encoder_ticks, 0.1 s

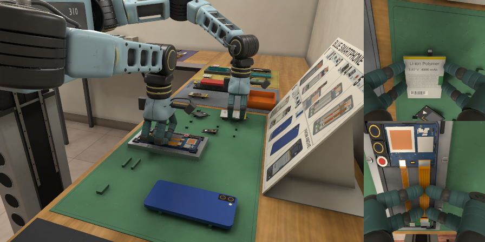R joints 90 22 -102 108 -94 78 -4, 384 -17 10, 0 0 -100, 1 -100 0, 1, tips 19 -9 109, 19 9 109, -19 9 109, -19 -9 109. L joints 104 39 -124 82 -75 67 -48, 544 246 9, 0 0 -100, 10 -100 0, 54, tips 19 35 117, 19 -35 118, -19 -35 118, -19 35 118. Torso joints 655. Base. Camera 619 -554 349, -28 86 -42, 95 32 2
3072,2298,883,3276,979,2936,1998,1,19,-9,109,19,9,109,-19,9,109,-19,-9,109,3230,2492,639,2976,1196,2812,1501,54,19,35,117,19,-35,118,-19,-35,118,-19,35,118,655,0,0,2048

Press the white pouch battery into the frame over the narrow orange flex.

3072,2298,883,3276,978,2935,1999,0,19,-8,108,19,8,107,-19,7,107,-19,-7,107,3227,2492,638,2973,1195,2809,1499,41,19,28,112,19,-28,113,-19,-28,113,-19,35,118,655,0,0,2048
